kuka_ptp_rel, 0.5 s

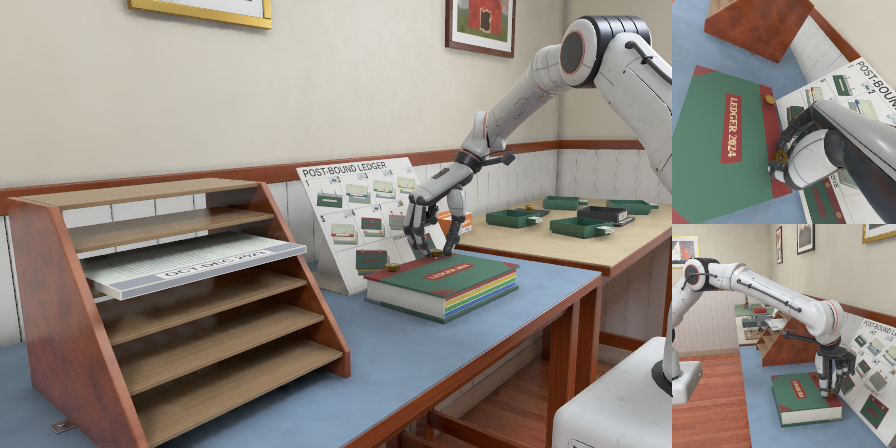R joints 34 47 65 13 89 -132, 679 -257 79, 1 0 -100, 51 86 0, 24, tips 29 43 177, 30 90 178, 0 85 177, -14 60 88, -31 58 79. Torso joints 473. Base. Camera -50 674 351, 74 -65 -18, -66 -75 -2

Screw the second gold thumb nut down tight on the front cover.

PTP_REL {A1 0.02, A2 0.02, A3 -0.06, A4 -0.02, A5 0.05, A6 -0.01}
GRIP(15.0)
SET_thumb({thumb_x -14.0, thumb_y 8.7, thumb_z -1.5})
SET_index({index_x 6.6, index_y -14.8, index_z -1.2})
SET_middle({middle_x 13.3, middle_y 0.6, middle_z -1.3})
